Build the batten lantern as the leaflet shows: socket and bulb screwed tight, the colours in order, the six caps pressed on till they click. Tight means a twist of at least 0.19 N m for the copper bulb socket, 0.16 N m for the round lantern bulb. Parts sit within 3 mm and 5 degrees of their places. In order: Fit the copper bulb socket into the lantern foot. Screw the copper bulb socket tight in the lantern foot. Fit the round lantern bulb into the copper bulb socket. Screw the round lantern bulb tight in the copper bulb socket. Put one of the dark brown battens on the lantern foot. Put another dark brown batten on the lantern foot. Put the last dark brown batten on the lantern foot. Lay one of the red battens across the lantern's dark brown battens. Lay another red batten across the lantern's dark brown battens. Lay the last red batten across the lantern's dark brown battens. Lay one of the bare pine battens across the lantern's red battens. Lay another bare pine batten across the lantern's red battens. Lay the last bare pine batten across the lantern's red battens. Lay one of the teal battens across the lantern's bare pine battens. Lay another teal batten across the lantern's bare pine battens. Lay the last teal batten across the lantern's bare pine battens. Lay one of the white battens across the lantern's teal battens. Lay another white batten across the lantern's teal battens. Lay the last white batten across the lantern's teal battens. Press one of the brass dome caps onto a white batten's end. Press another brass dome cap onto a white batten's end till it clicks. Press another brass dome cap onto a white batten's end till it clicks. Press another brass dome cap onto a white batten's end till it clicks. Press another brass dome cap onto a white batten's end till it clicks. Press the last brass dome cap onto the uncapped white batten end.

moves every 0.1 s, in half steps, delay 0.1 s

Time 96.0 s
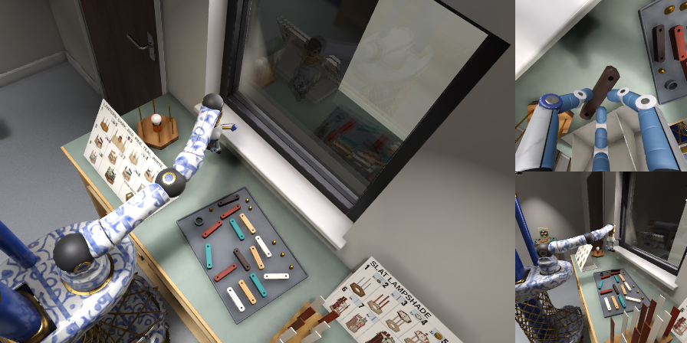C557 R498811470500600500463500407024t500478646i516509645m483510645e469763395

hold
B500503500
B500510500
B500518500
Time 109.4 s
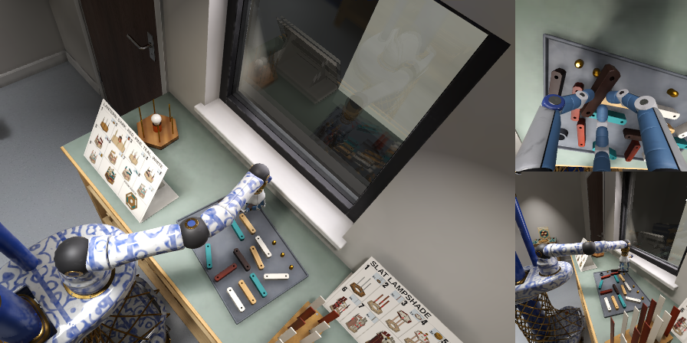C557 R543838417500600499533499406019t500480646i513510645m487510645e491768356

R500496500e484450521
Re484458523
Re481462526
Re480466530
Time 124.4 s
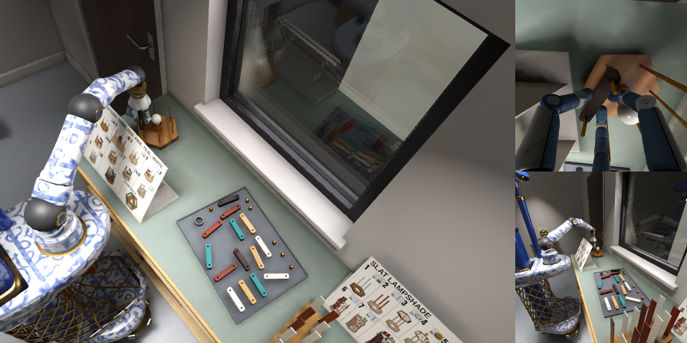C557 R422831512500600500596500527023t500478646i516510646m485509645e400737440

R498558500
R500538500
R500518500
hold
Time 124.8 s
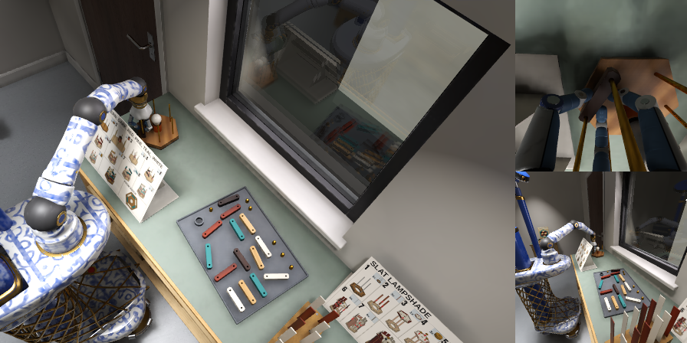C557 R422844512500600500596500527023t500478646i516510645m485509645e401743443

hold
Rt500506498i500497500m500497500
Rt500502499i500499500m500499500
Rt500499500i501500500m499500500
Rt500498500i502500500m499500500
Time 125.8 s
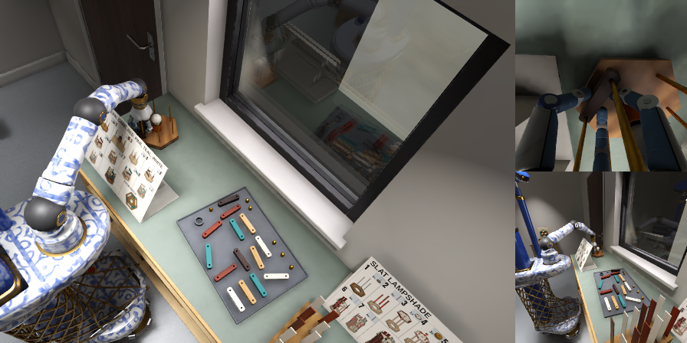C557 R422845512500600500596500527031t500474647i519512646m482512646e401743443

Ri504502501m496502501
R500496500
R500478500m499500500
R500454500m499500500
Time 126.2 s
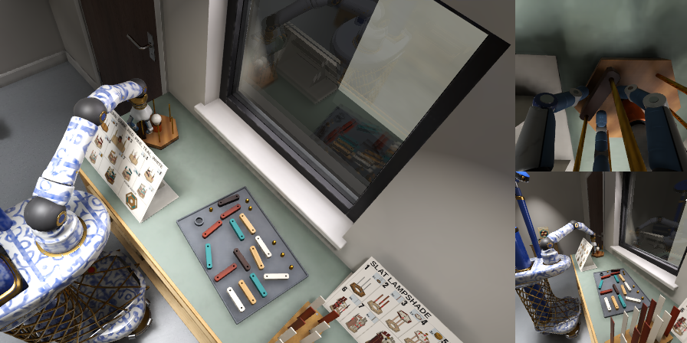C557 R422845512500600500596500527043t500470647i526515647m475515646e401743443

R500426498
R500404498
R500396498
R506400493498498500500
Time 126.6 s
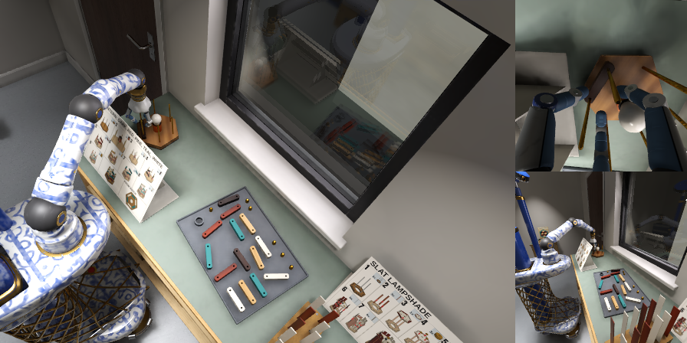C557 R422830512500600501596500527044t500470647i526515647m474515646e400735440

R534424472498484500500
R565452448500468500500
R585480433500458502500
R593500427498454500500
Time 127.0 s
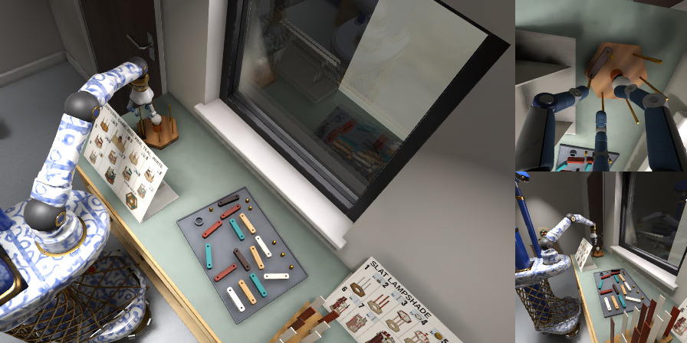C557 R429813506500600501592499539044t500470647i526515647m474515646e402726432

R595512425498452500500
R594514423498452500500
R594518423498452500500
R593522425500452500500
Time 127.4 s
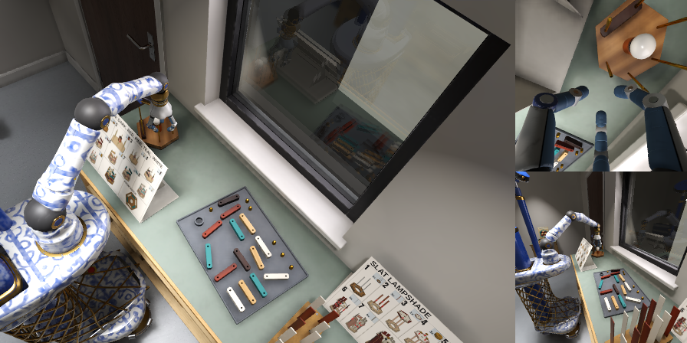C557 R450814489500600500572500569044t500470647i526515647m474515646e413721423

R593526425500452500500
R593528425500452498500
R591530424499452498500
R591532426498452500500
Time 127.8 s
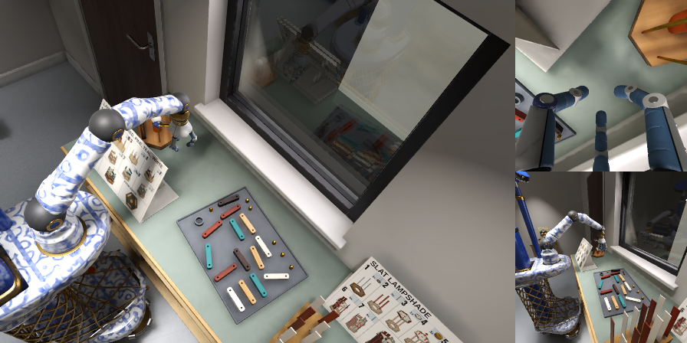C557 R470820472500600501542500591044t500470647i526515647m474515646e425722414

R593532427500452500500
R593530425500452498500
R591530424499452498500
R591530426500452498500
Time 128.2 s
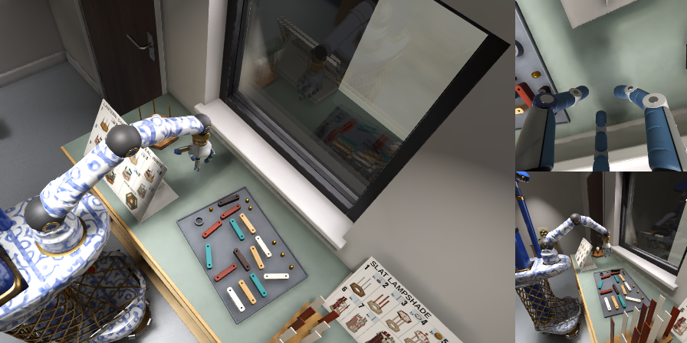C557 R491827456500600500506500600044t500470647i526515647m474515646e438728405

R593532425500452498500
R591532426500452498500
R581534434500456498500
R568538445499464498500
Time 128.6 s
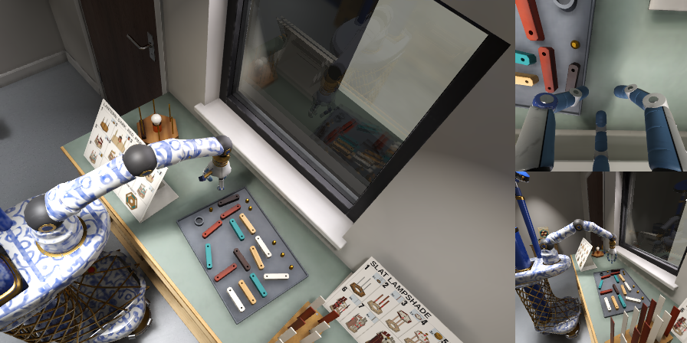C557 R511834439499600500470499595044t500470647i526515647m474515646e449739397

R541538467499480498500
R515532489500492498500
R502516499
hold
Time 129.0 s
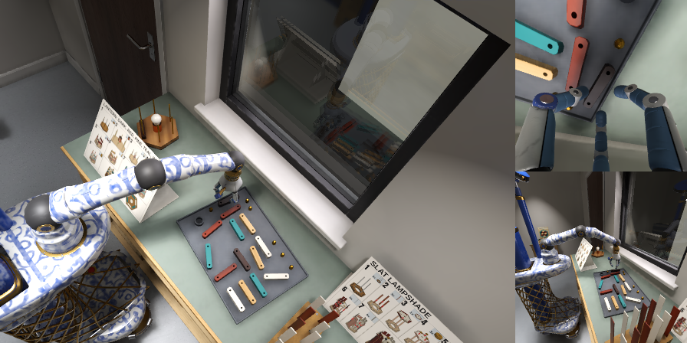C557 R521842431500600500453500588044t500470647i526515647m474515646e455749393

R500500502
R500500502
hold
hold
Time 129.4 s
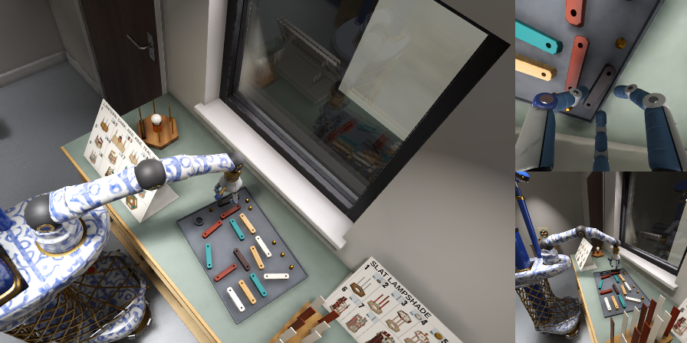C557 R521843431500600500453500588044t500470647i526515647m474515646e455749393

R501514502t500506500i495497500m505497500
R503528505t500511500i490494500m509495500
R501534502t500503499i496497499m504498499
R500530500t500501500i498499500m501499500
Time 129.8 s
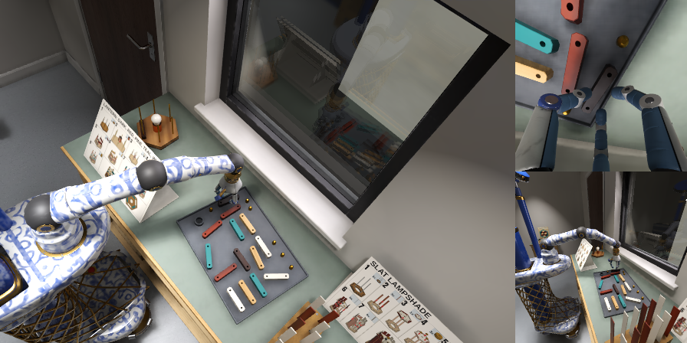C557 R521847432500600500453500588031t500478647i521512647m480512647e456751394

R500522500t500503500i497498500m503498500
R502510500t500504499i496498499m504498499
R500504500t500507498i492495497m507496497
hold
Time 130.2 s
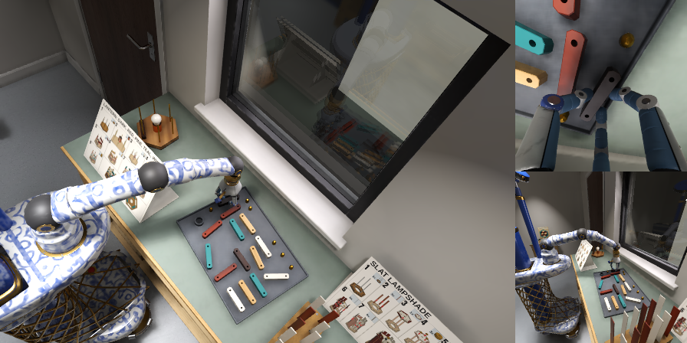C557 R521851432500600500453500588027t500478647i518511647m482511646e456754395

Rt500506498m504496498
Ri498496499m502496499
hold
Ri499495499m501495499
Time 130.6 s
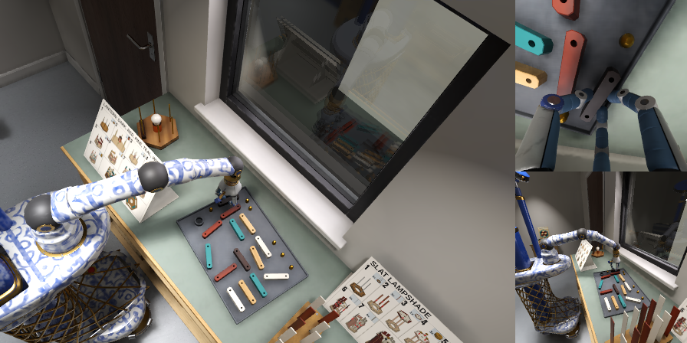C557 R521851432500600500453500588023t500478646i515510645m485511645e456754395

hold
R500498500
R500494500
R500486500i500495499m500495500
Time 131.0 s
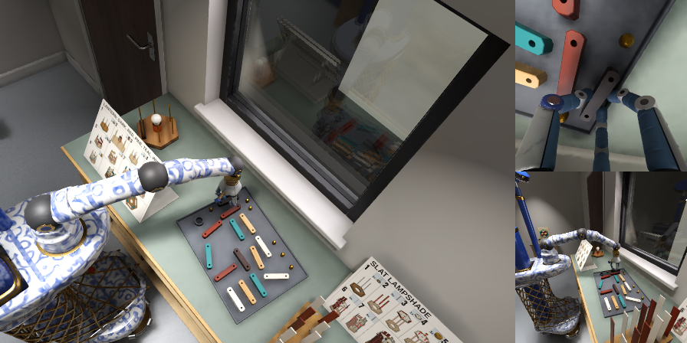C557 R521851432500600500453500588023t500478647i515510645m485510645e456754395

R498474501
R494450507
R483432516500498502500
R457438541500494502500
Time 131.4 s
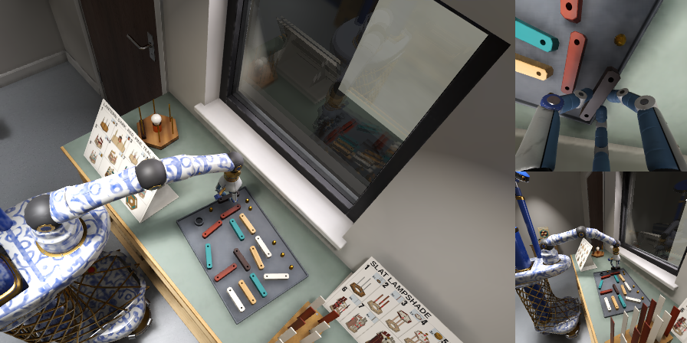C557 R520842433500600500453500588023t500478647i515510645m484510646e455750394

R433452568500492500500
R420460581498490500500
R417462582500490502500
R418462580500490502500
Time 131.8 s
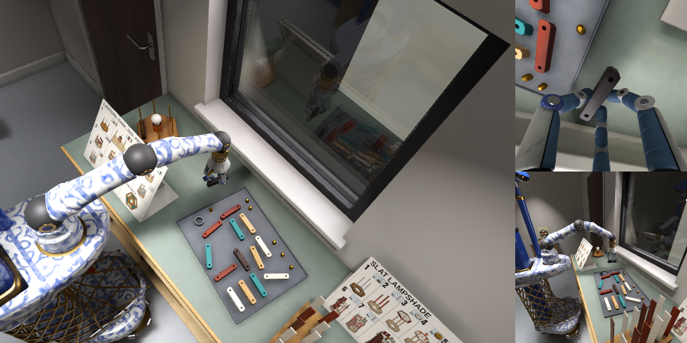C557 R505832448501600500447501585023t500478647i515509645m484510646e448738399

R418462580500490502500t500507497i501496500m500495499e467474531
R417464582500490502500
R419464583500490500500
R417462582500490502500
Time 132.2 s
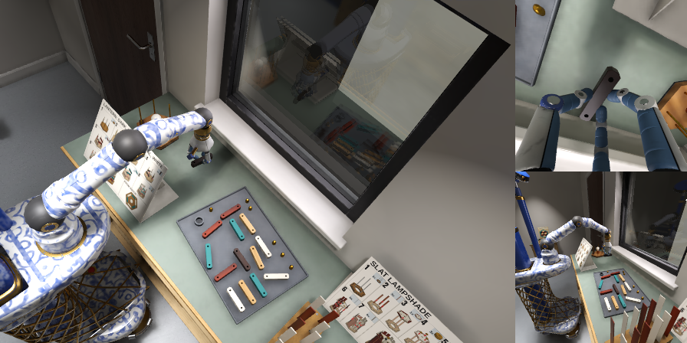C557 R487824466500600500441501581023t500478647i515510646m484510646e440732406

R417462582501490502500
R417464582502490500500
R417464582500490500500
R417468582500490502500
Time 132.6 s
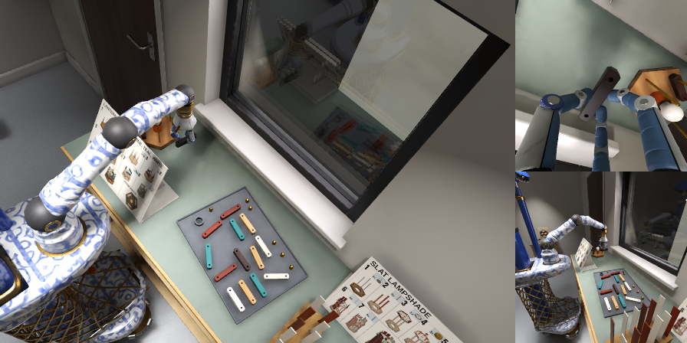C557 R469816484500600500435500576023t500478647i515510646m484510646e431729415

R417478582500490502500
R423486577500492500500t500507498i496497498m504497498
R431492567502492500500
R456506544
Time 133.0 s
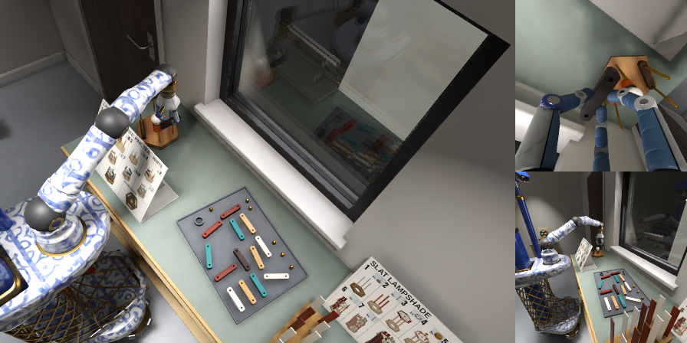C557 R452811502500600499430500572023t500478647i515510646m485510646e423733427

R478518521500498500500
R494514507
hold
Ri498495498m501496498
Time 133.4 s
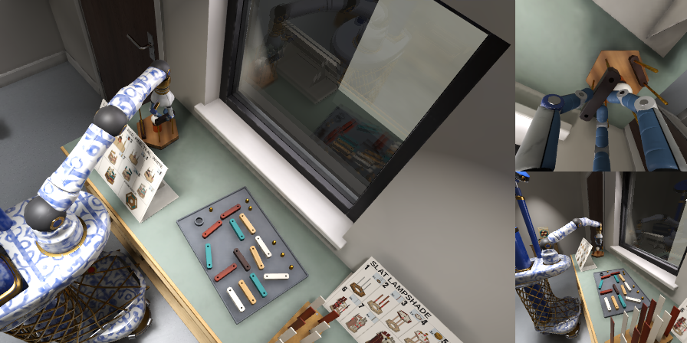C557 R447814506500600499429500570022t500478647i514510646m486510645e420737431

hold
hold
R499500498
R497504495500498500500
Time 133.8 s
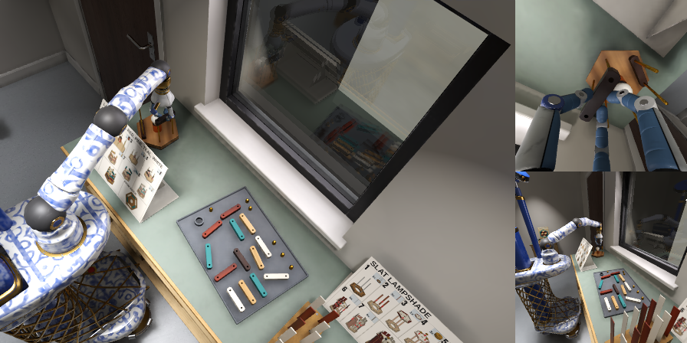C557 R447814506500600500429500570022t500478647i514510645m486510645e420737431

R499508496
R500510498
R500514500t500507497i500495499m500496500
R500514500
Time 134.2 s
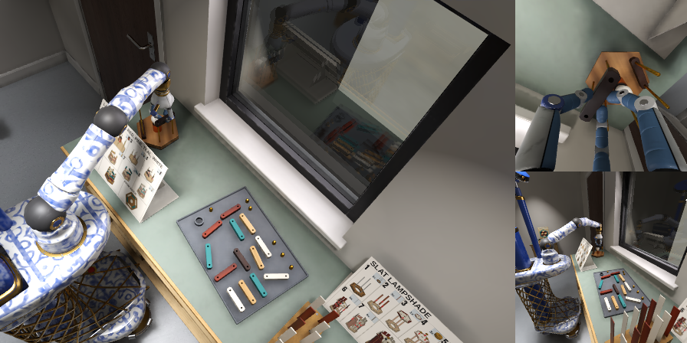C557 R447816506500600500428500570022t500478647i514510645m486510645e420737431

R500508500
Rt500506497i498497498m502497498
hold
hold
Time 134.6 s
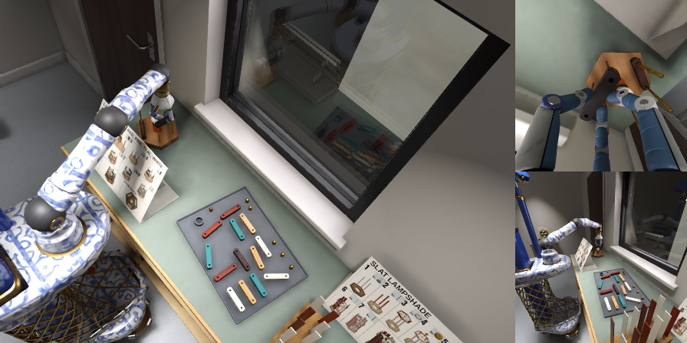C557 R447817506500600499428500570022t500478647i514510645m486510645e421737431

R500520500
R500544500
R500564500
R500578500
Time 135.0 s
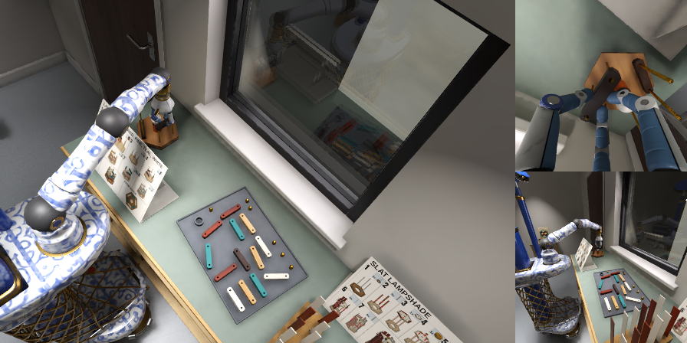C557 R447824506500600499428500570021t500478646i513511645m486510644e421739432

R502582500
R502578500
R500560500
R500538500t500506498i499495499m501496500
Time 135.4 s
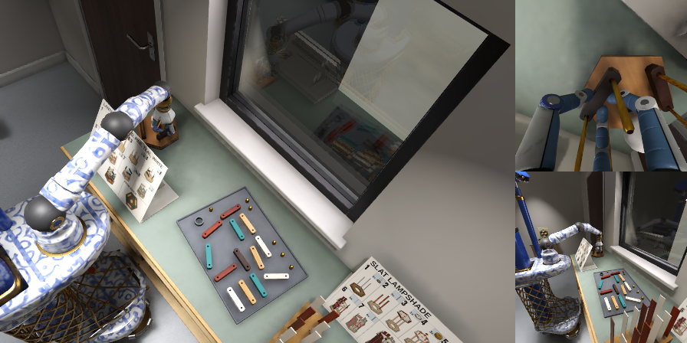C557 R447841506499600499428500570021t500478646i513511644m486510644e423747434

R500518500
R500506500502500499500
hold
R502498499
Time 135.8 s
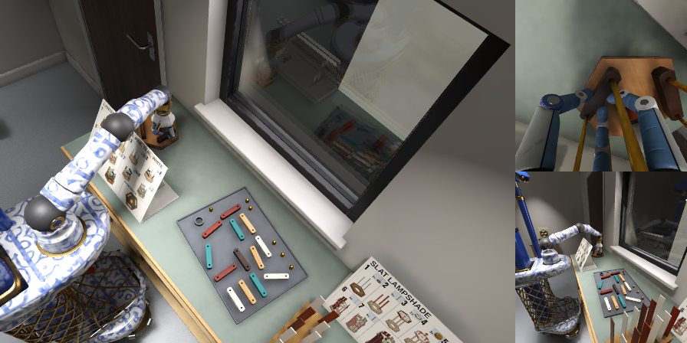C557 R447845506500600500428500570021t500478646i513510644m487510645e423749435

Rt500505498i500496499m500497499
Rt500501500i500499500m500499500
Rt500499500i501500500m499500500
Rt500498500i501500500m499500500
Rt500498500i502500500m498501500
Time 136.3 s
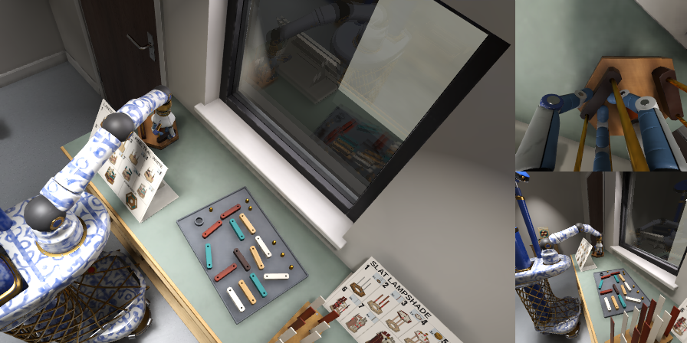C557 R447845506500600500428500570023t500477647i514511645m486511645e423749435

R500500500t500497500i503501500m497501500
Rt500494500i507503500m492503500
Ri511504501m489504501
Ri509503501m491503501
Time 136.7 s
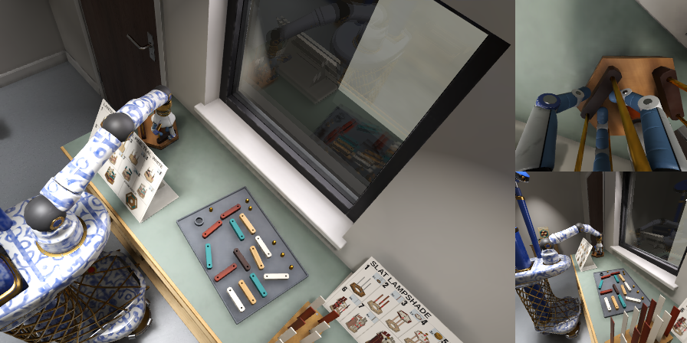C557 R447845506500600500428500570033t500473647i518513645m482513645e423749435

Ri506501501m495501501
R500496500i502500501
R500476500
R500450500
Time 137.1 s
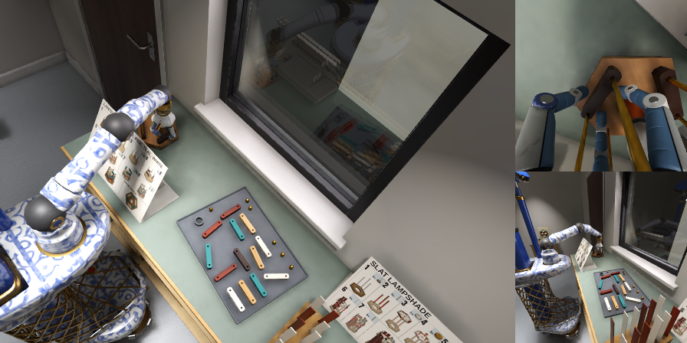C557 R447844506500600500428500570043t500470647i526515646m475515646e423749435

R499422498
R499402498
R501392496500502502500
R507398487500506502500
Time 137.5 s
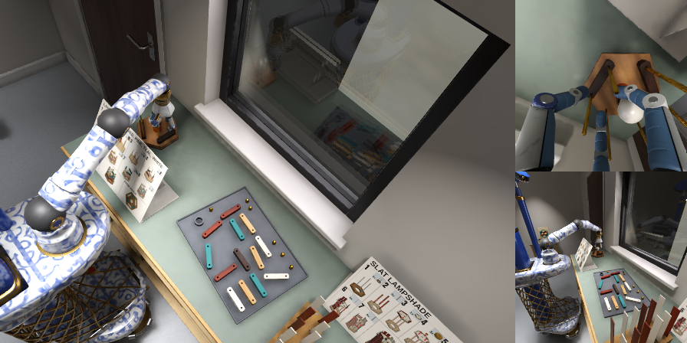C557 R447826506500600501428500570043t500470647i525515646m475515646e422740432

R530432454498516500500
R553472421498528500500
R568500402500536502500
R570514396500538502500
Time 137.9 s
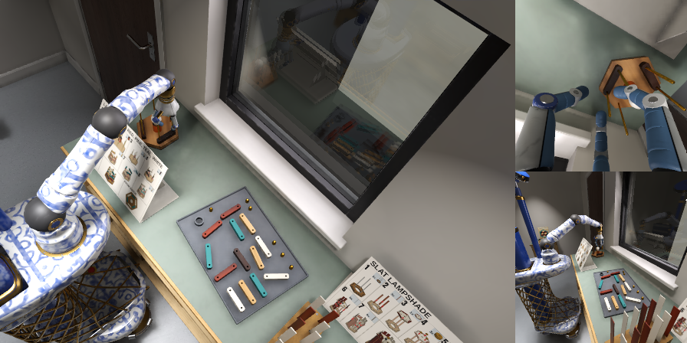C557 R455814493501600501440500580043t500470647i525515646m475515646e423729423

R568518395498538501500e530470439
R570520396498538500500
R572520396500538500500
R570520396500538502500
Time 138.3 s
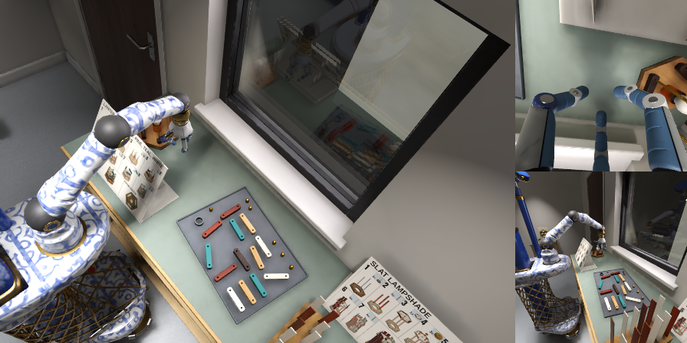C557 R471818470500600501466500594043t500470647i525515646m475515646e429721410

R569520398498538500500
R570520396498538500500
R568520395500538500500
R568520395500538500500
